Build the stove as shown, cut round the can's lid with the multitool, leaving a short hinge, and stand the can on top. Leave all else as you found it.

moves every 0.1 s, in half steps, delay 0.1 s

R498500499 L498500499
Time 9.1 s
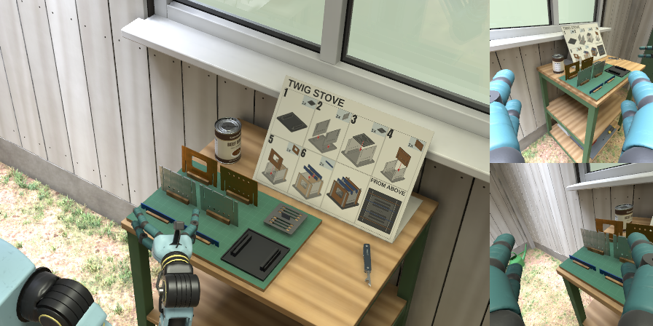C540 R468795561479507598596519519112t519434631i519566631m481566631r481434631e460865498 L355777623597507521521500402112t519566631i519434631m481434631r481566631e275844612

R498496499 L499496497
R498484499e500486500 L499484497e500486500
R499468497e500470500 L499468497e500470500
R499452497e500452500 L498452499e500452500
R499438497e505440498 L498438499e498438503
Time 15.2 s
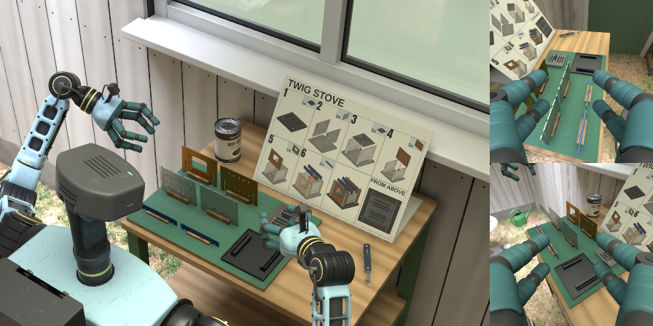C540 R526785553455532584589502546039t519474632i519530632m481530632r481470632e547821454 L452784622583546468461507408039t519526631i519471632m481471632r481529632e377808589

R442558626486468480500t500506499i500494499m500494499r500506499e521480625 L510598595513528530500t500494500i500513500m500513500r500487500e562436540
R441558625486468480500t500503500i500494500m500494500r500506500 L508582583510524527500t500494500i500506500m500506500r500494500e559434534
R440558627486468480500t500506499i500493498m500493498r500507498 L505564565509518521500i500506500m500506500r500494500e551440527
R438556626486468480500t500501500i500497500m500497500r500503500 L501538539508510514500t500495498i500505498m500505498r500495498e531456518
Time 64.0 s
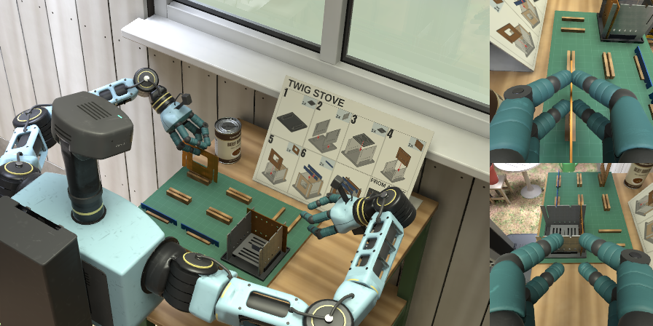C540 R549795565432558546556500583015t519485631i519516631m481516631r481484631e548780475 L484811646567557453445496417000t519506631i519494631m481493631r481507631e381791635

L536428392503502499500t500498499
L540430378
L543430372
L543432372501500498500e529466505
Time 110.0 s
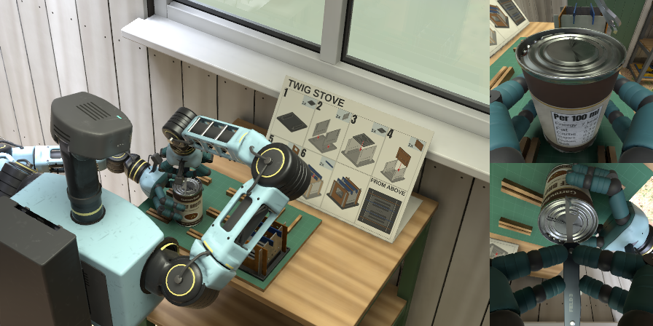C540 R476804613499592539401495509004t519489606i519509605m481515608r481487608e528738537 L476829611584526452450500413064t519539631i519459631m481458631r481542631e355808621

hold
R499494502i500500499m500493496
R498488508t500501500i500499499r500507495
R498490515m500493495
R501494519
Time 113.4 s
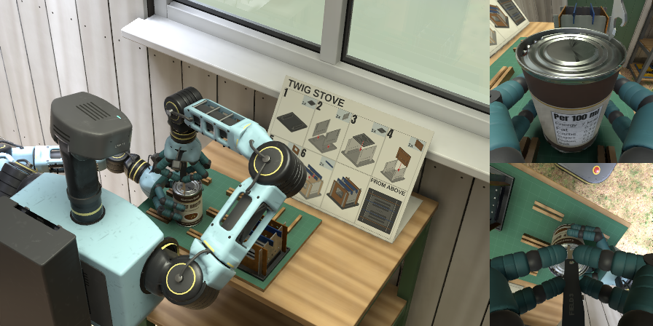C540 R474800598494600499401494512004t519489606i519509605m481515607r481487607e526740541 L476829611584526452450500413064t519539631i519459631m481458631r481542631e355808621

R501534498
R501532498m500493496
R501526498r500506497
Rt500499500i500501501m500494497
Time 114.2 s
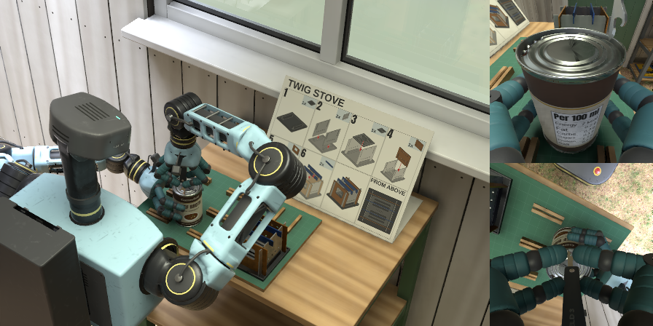C540 R474803598495600499401495512004t519489606i519509605m481515607r481487606e526741541 L476829611584526452451500413064t519539631i519459631m481458631r481541631e356808621

Rm500492496r500507496
R502520497
R502504497
R502490501
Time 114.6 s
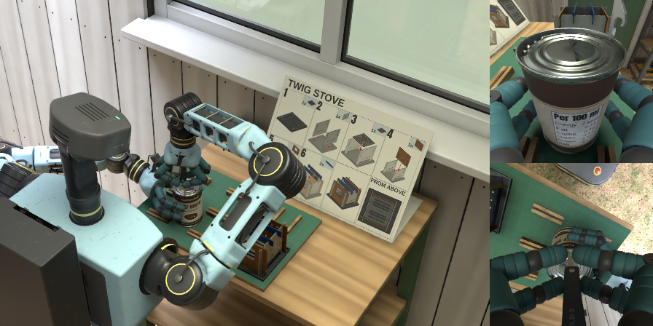C540 R474803598495600499401495512003t519489605i519508604m481515607r481487606e526741541 L476829611584526452451500413064t519539631i519459631m481458631r481542631e355808621

R504482518494500499500
R504480537492500498500
R506484559492500498500r500507496
R508492571492500498500t500500501m500493495 Lt500491500i500517497m500517499r500485498
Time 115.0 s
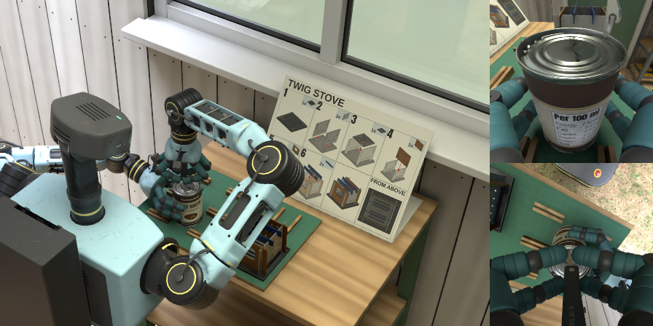C540 R474801602495600495401496512003t519489605i519508604m481515608r481487607e523742545 L476829611584526452450500413064t519539631i519459631m481458631r481542631e355808621

R508500576492500498500t500500501i500501500
R508504571493500496500i500501501m500493496r500507496
R505512549r500506496
R502518524t500499500i500501501m500494496 Lt500489500i500517498m500517499r500483499
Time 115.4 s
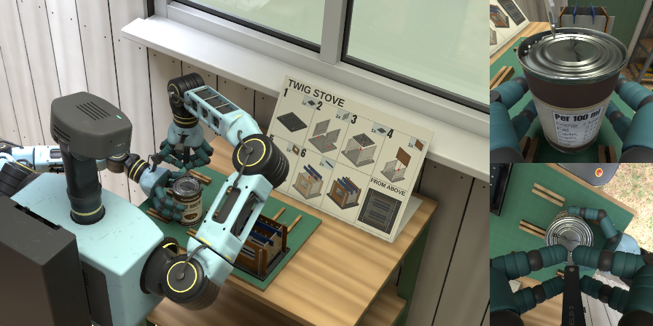C540 R475801613496599490401498512003t519489606i519509604m481515608r481487607e515745553 L476829611584526452450500413064t519540631i519460631m481459632r481542631e355808621

R501516507501500498500m500494496r500505497
Ri500501501
Lt500488499i500519497m500518498r500482498
Ri500499500r500506497 Lm500519498r500481498
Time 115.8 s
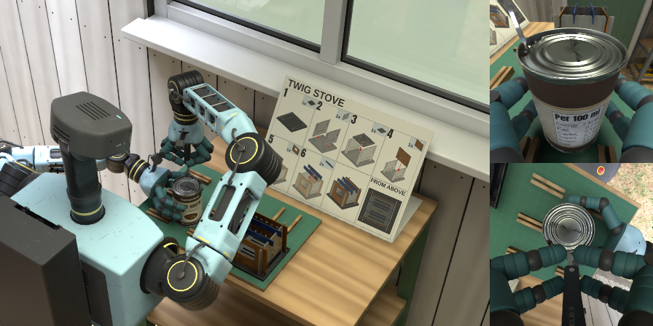C540 R475803616497599490401498512005t519489606i519509605m481515608r481487607e515746554 L476829611584526452450500413064t519540631i519460631m481458632r481542631e355808621

Rt500501499i500499499m500493496r500506496
R502504497r500507496
Lt500489499i500518498m500518499r500483498
R502500501500500504500r500506496
R502496505499500506500 Lt500490499i500517498m500517499r500484499
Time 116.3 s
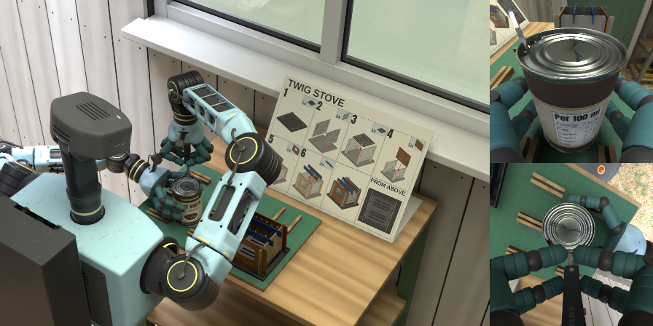C540 R475803616497599490401498512003t519489605i519509604m481515608r481487607e515746554 L476829611584526452450500413064t519540631i519460631m481458632r481542631e355808621

R502496508
R502498505 Li500516498m500516499
R500508500
R499516497502500501500 Li500517498
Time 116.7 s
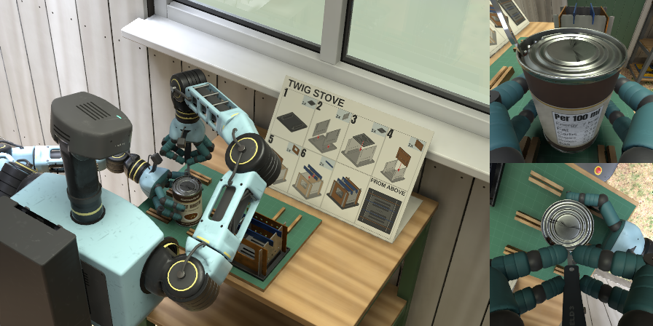C540 R475802617495599489401496512003t519489605i519509604m481515608r481487607e514747555 L476829611584526452450500413064t519540631i519460631m481458632r481542631e355808621

R499526493
R499532493
R501532494r500506497
R503528495
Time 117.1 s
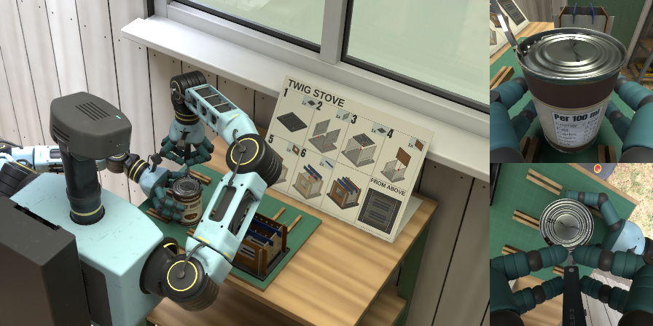C540 R475805616495599491401496512003t519489605i519509604m481515608r481487607e516748555 L476829611584526452450500413064t519539631i519459631m481458632r481542631e355808621

R503494499 Lt500491499i500516498r500485499
R502476501497498501500m500493496
R498474503498486499500
R495478502500472500500r500507496
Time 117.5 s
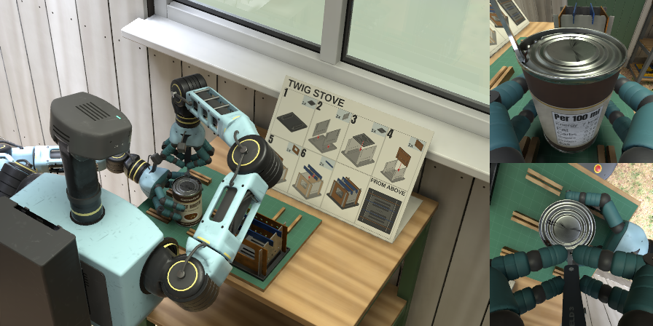C540 R475804617494599490401495511003t519489605i519509604m481515608r481487607e515748555 L476830611584526452450500413064t519540631i519460631m481458632r481542631e355808621

R492488498500460500500
R490496497500458500500m500493495
R494508494500468500500r500506496
R497518494
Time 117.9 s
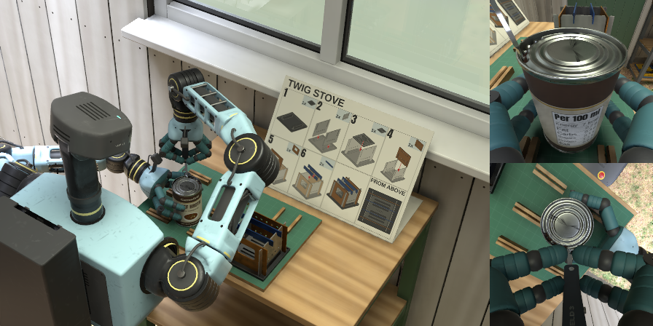C540 R474802617496599489400496492003t519489605i519509604m481515608r481487607e513748556 L476830611584526452450500413064t519540631i519460631m481458632r481542631e355808621

R499526493
R502532492m500494496
R502532492
R503528495m500494496
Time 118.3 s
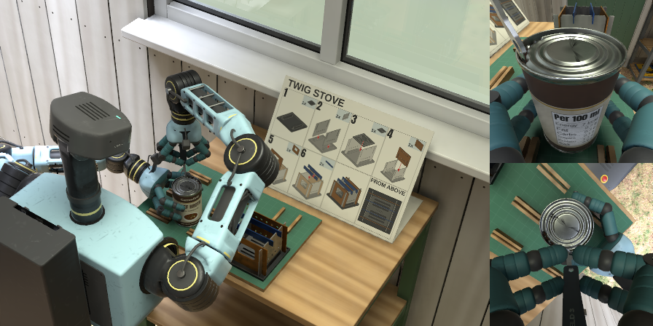C540 R474804616497599490401496486003t519489605i519509604m481514608r481487607e515749556 L476829611584526452450500413064t519540631i519459631m481458632r481542631e355808621

R501492498r500507497 Li501515498m501515499r501486499
R499478502m500493496
R500474504 Lt499492500i501515499m501515499r501486499
Rr500507496 Li501515499m501515499r501486499
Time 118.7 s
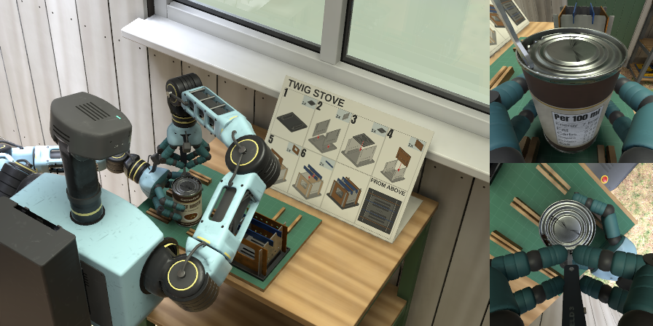C540 R474804617497599489401496486003t519489605i519509604m481515608r481487608e514749556 L476830611584526452450500413064t519540631i519460631m481458632r481542631e355808621

R501488498 Li501515499m501515499r501486499
Rm500493495r500506496 Lt500490500i501516498m501516499r501484499
Ri500501500 Li501517498m501517499r501483499
Rt500499500 Lt500489500i501518498m501517499
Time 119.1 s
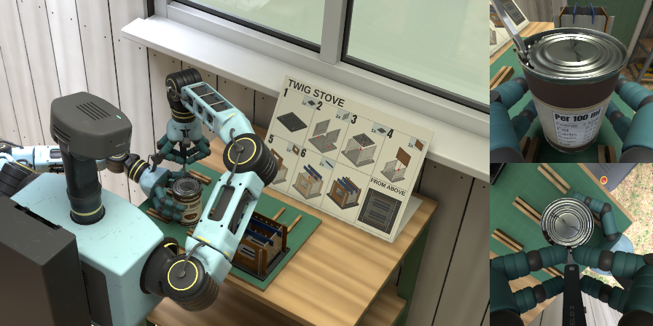C540 R474802617497599489401496486003t519489605i519509604m481515608r481487608e513748556 L476829611584526452450500413064t518540631i519460631m481458632r481542631e355808621

Lt500489499m501518498r501482498
Lm501518498r501482498
R501498498500498500500t500501500i500499500r500507495 Lt500488499i501519497m501519498r501481498
R497498498500486500500i500498499m500492494 Lt500489499m501518498r501482498
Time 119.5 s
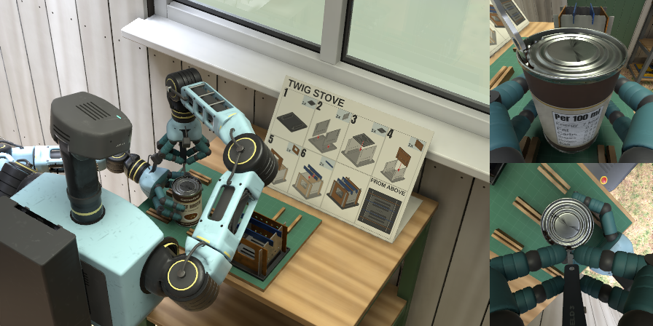C540 R474802617497599489401496486004t519489606i519509604m481515608r481487608e513748556 L476829611584526452450500413064t519540631i519460631m481459632r481542631e355808621

R493500501501472498500t500502499r500508494 Li501518498m501517499r501483499
R490500501501460498500r500507495 Lt500490499i501517498m501516499r501483499
R488502500501456498500t500499500i500500501m500492495 Li501516498m501516499r501484499
R492508498501466498500i500501501m500493495r500506496 Li501516498m501516499r501484499
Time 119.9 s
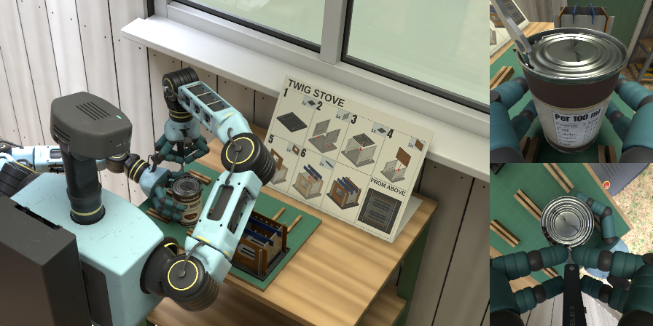C540 R473802617500599489405496469002t519490605i519508604m481515608r481487607e512749557 L476830611584526452450500413064t519540631i519460631m481459632r481542631e355808621

R496518495t500499501m500494496 Lm501516499r501484499
R499526493i500502501r500505497 Lm501515499r501484499
R502530492i500501500r500506496
R505530491m500493496
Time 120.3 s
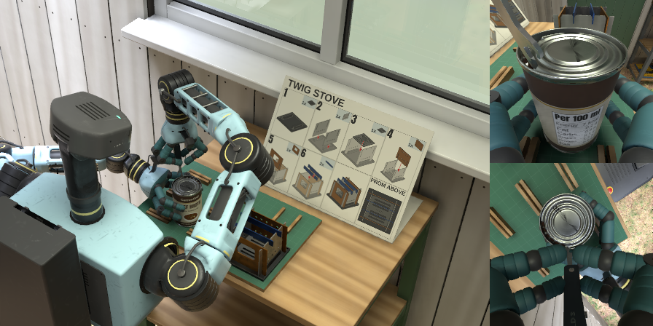C540 R472805617501599490408497461004t519489606i519509605m481515607r481487607e512750558 L476830611584526452450500413064t519540631i519460631m481458632r481542631e355808621

R506518494i500499500
R503492499t500501499
R499472502500498500500i500499499
R497468501500486500500
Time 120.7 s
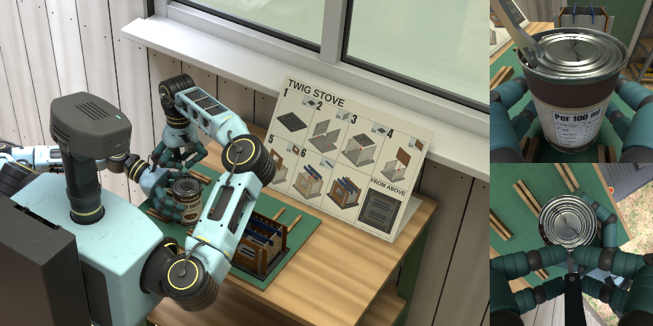C540 R472805617501599489408497460003t519489606i519509605m481515608r481487607e512750558 L476830611584526452450500413064t519540631i519460631m481459632r481542631e355808621

R495476497500472500500
R492488493500462500500i500501500
R491496492500458500500t500499501i500501501
R493506492500466500500m500493496
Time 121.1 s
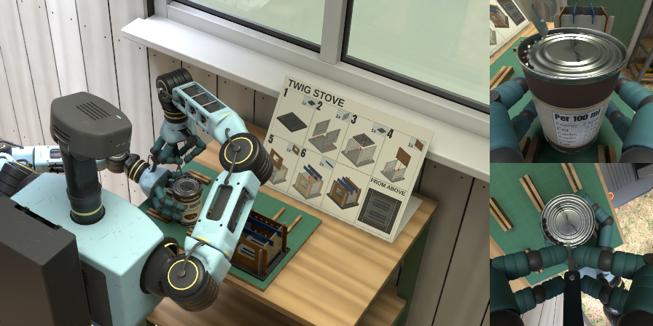C540 R471802617503599490416497445003t519490605i519509604m481515608r481487607e511749558 L476830611584526452450500413064t519540631i519460631m481459632r481542631e355808621

R498516492
R502526492
R504528493
R504522493
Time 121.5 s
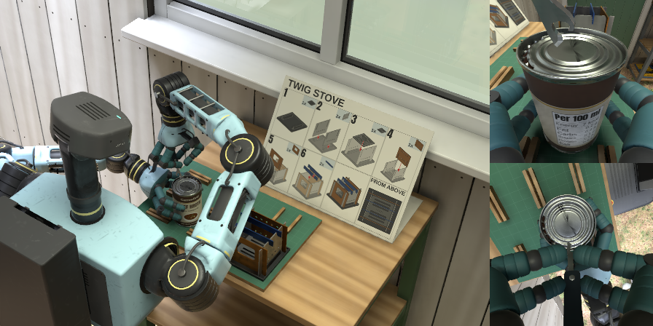C540 R471806616504599490422497438004t519489606i519509605m481515608r481487607e512751558 L476830611584526452450500413064t519540631i519460631m481459632r481542631e355808621

R503510495
R500488500
R496466502500498500500
R495464502500488500500r500506497
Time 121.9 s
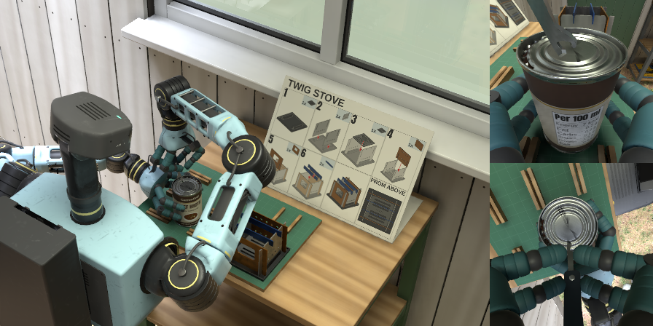C540 R471805616504599490422497438004t519489606i519509605m481515608r481487607e512750558 L476830611584526452450500413064t519540631i519460631m481459632r481542631e355808621

R493474496500474500500
R493490492500460500500
R494496490500456500500 Lt499491500i501516499m501515499r501485499
R497506489500466500500r500506496
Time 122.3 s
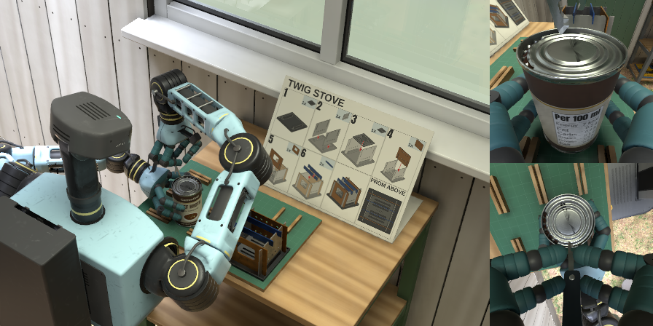C540 R470802615506599490433497426004t519489606i519509605m481515608r481487608e511750558 L476830611584526452450500413064t519540631i519460631m481459632r481542631e355808621

R500516491e505502498
R504526493e507504499 Lt500489499i501517498m501516499r501483499
R504530493 Lt500488499i501518497m501518498r501482498
R503522495m500494496 Li501519497m501519498r501481498
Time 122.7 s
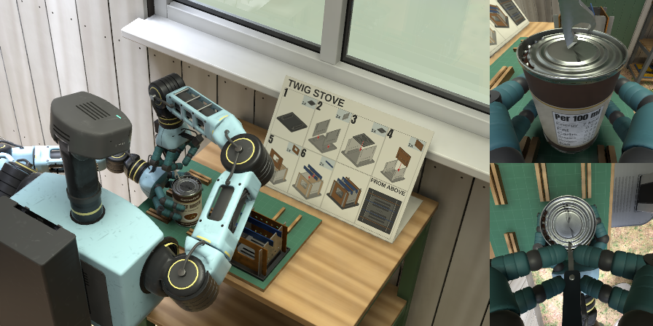C540 R470806615507599491440497420004t519489606i519509605m481515608r481487608e512750558 L476829611584526452450500413064t518540631i519460631m481459632r481542631e355808621

R502510497 Li501519497m501518498r501482498
R498486499 Lt500489499i501518498m501517499r501482498
R496466500502498501500 Li501517498m501516499r501483499
R494464499502486501500
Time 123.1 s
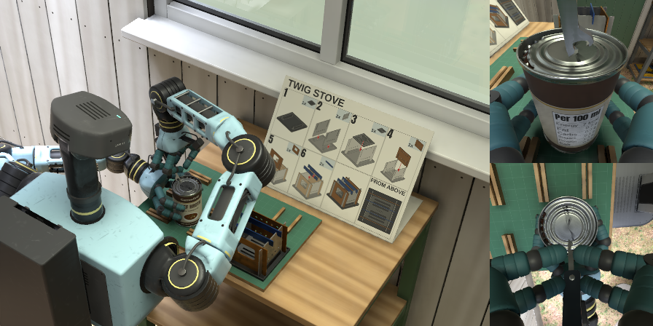C540 R470805615507599491440497420004t519489606i519509605m481515608r481487608e512750558 L476829611584526452450500413064t518540631i519460631m481459632r481542631e355808621

R496476495500472500500 Lt500490499i501516498m501516499r501484499
R496488491500460500500 Li501516499m501516499r501484499
R497496489500456500500 Li501516499m501516499r501484499
R500506488500466500500 Li501516499m501515499r501484499
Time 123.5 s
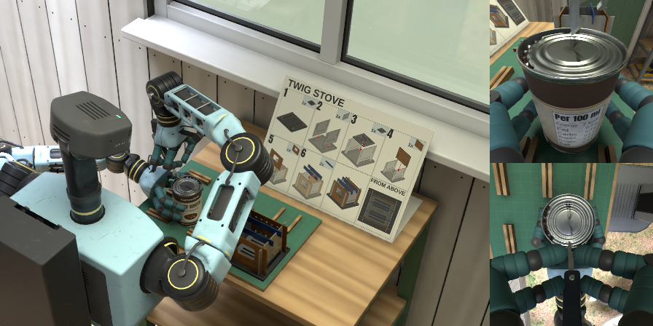C540 R469802614508599493455497411004t519489606i519509605m481515608r481487608e512749558 L476830611584526452450500413064t519540631i519460631m481459632r481542631e355808621

R500516491
R504526493
R505528496
R505522496
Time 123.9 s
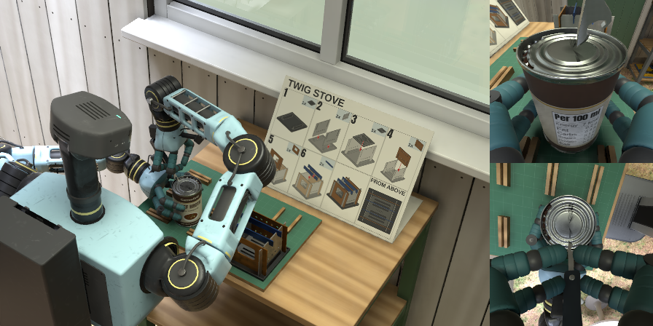C540 R469806613509599493463497407004t519489606i519509605m481515608r481487608e513750558 L476830611584526452450500413064t519540631i519460631m481458632r481542631e355808621

R502510497
R499486497
R496466500
R496464500
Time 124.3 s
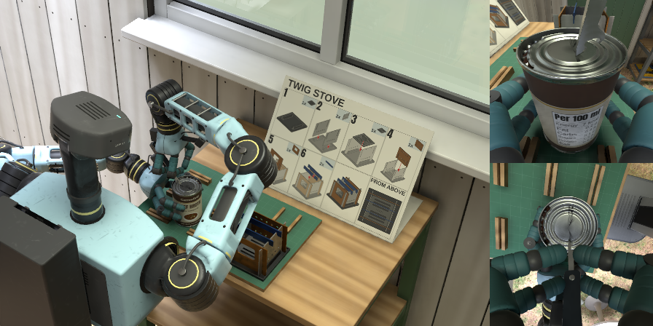C540 R469804613509599493463497407004t519489606i519509605m481515608r481487608e513750557 L476830611584526452450500413064t519540631i519460631m481458632r481542631e355808621

hold
hold
hold
hold
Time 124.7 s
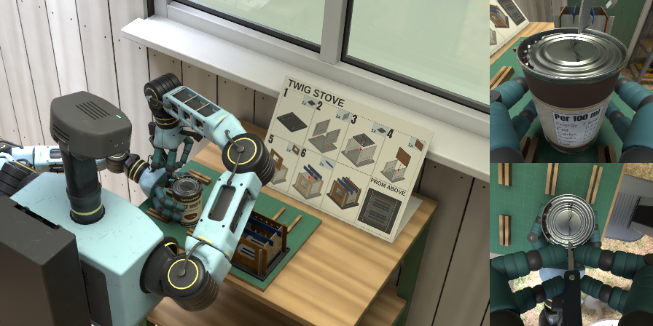C540 R469803613509599493463497407004t519489606i519509605m481515608r481487608e512749557 L476830611584526452450500413064t519540631i519460631m481458632r481542631e355808621

R510476494500502500500
R526460487500504500500
R563460474499510497500
R600476458497516494500
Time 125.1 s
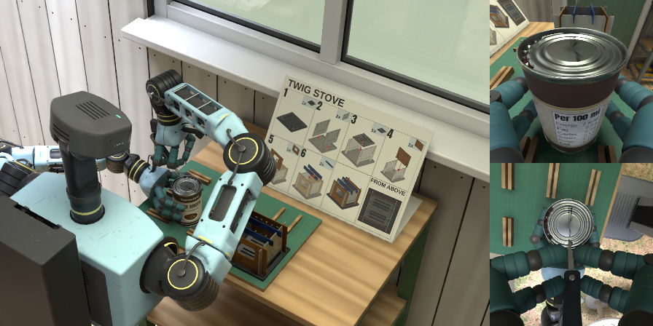C540 R472798612509599493461497408004t519489606i519509605m481515608r481487608e515748555 L476829611584525452450500413064t519540631i519460631m481458632r481542631e355808621

R627492446495522493500
R642500440495524493500
R646502438495526493500
R646502438493526492500e572502421
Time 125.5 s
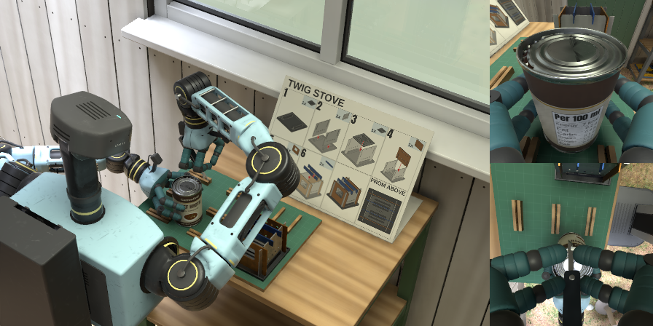C540 R493797604512599490450497413004t519489606i519509605m481515608r481487608e528747545 L476829611584526452450500413064t519540631i519460631m481458632r481542631e355808621

R646504438493526492500e563504421
R646504438493526492500
R648504437493524492500
R648502437493526492500
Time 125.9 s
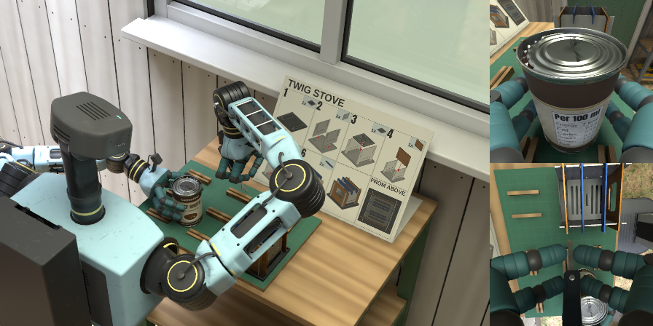C540 R516798595514598486438497421004t519489606i519509605m481515608r481487608e538748532 L476830611584526452450500413064t519540631i519460631m481458632r481542631e355808621

R648504437493526492500
R647504439494526490500
R647504439494524490500
R646504438494524490500e523514444
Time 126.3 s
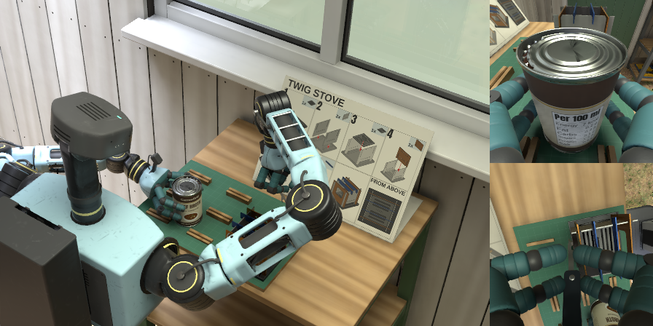C540 R540799586515597481428498431004t519489606i519509605m481515608r481487608e545751521 L476829611584526452450500413064t519540631i519460631m481458632r481542631e355808621

R644508437494524490500
R639518438494524490500
R628538441495520493500
R612558444497514494500
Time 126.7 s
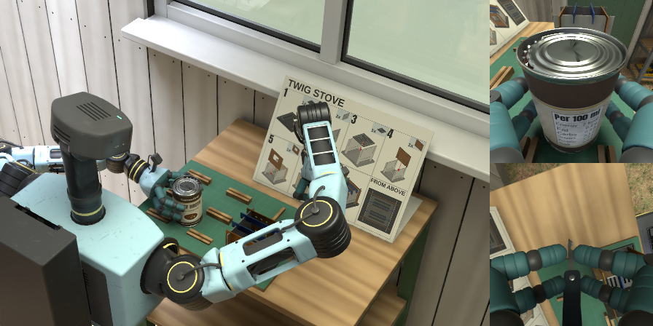C540 R562801577516596476420499441004t519489606i519509605m481515608r481487608e548754514 L476829611584526452450500413064t519540631i519460631m481458632r481542631e355808621

R593580449
R575594453
R564602456
R558604459499500497500
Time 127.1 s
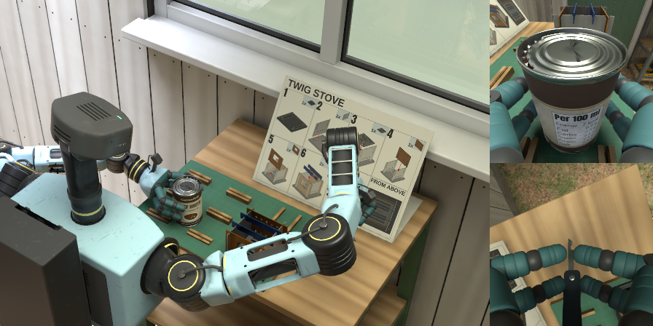C540 R575814570517595475418499443004t519489606i519509605m481515608r481487608e551761508 L476829611584526452450500413064t519540631i519460631m481458632r481542631e355808621

R554604462e510534483
R547600467
R533590475
R517576487499500497500
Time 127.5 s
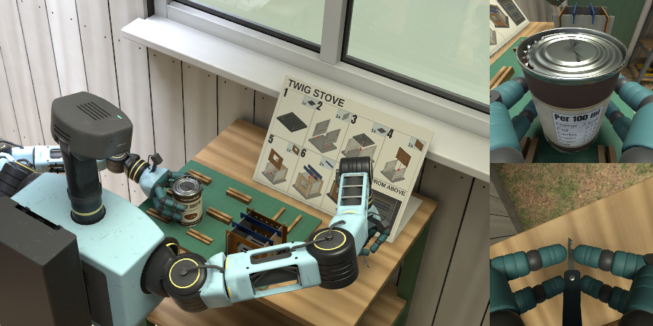C540 R583830564517595474417499444004t519489606i519509605m481515608r481487608e552766506 L476829611584526452450500413064t519540631i519460631m481458632r481542631e355808621

R504554498491500492500
R493536508483500486500 Lt500491500i501516498m501515499r501485499
R490522513474500481500
R488518514469500478500
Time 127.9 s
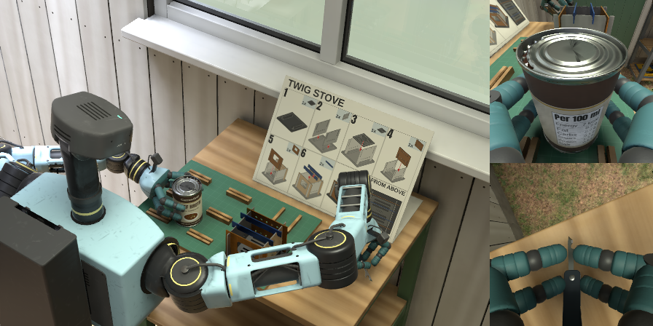C540 R584838565522592467417500444004t519489606i519509605m481515608r481487608e552768511 L476830611584526452450500413064t519540631i519460631m481459632r481542631e355808621

R489516515465500476500 Lt500490500i501516498m501516499r501484499
R488516514464500475500 Lt500489500i501517498m501517499r501483499
R490518513464498475500 Lt500489499i501518497m501518498r501482498
R491518511465500476500 Lt500488499i501519497m501518498r501482498
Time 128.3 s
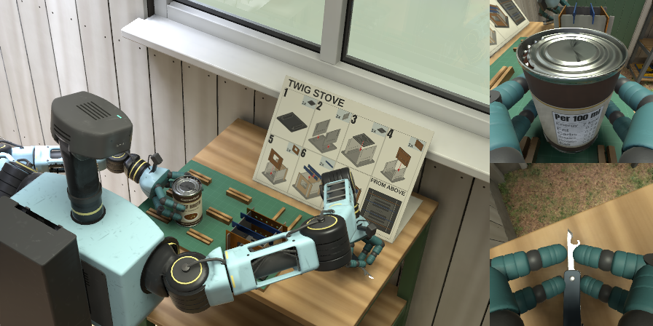C540 R582840566534580450417500444004t519489606i519509605m481515608r481487608e549770523 L476830611584526452450500413064t519540631i519460631m481459632r481542631e355808621

R492518509467500477500 Li501519497m501519498r501481498
R493516508470500480500 Li501519497m501518498r501481498
R494512506478498485500 Lt500489499i501518498m501517499r501482499
R496506502 Li501517498m501517499r501483499
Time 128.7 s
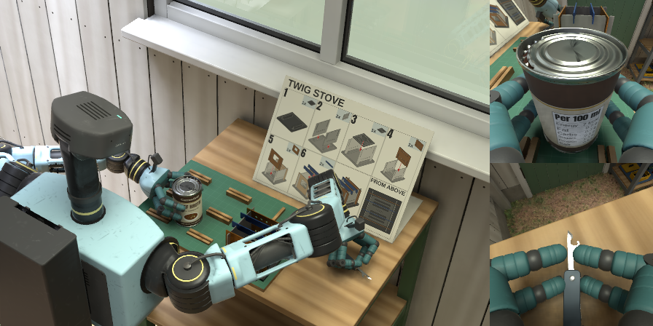C540 R582843568542566438417500444004t519489606i519509605m481515608r481487608e545773534 L476830611584526452450500413064t519540631i519460631m481459631r481542631e355808621

Lt499490499i501517498m501516499r501483499
hold
Rm500494496
Li501516498m501516499r501484499
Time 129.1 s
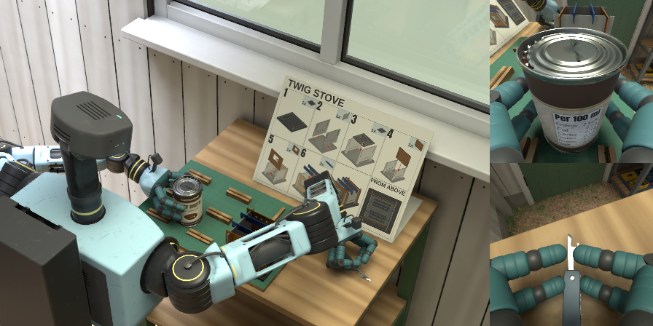C540 R582843568544564437418500443004t519489606i519509605m481515608r481487608e545774535 L476829611584526452450500413064t518540631i519460631m481459632r481542631e355808621

Li501516498m501516499r501484499
Rt500498501i500503502m500497498r500502498 Li501516499m501516499r501484499
Rt500493502i500509503m500503500r500496500 Li501516499m501516499r501484499
Rt500490502i500512504m500507501r500492501 Li501516499m501516499r501484499
Rt500491502i500511503m500508502r500492502 Li501516498m501516499r501484499
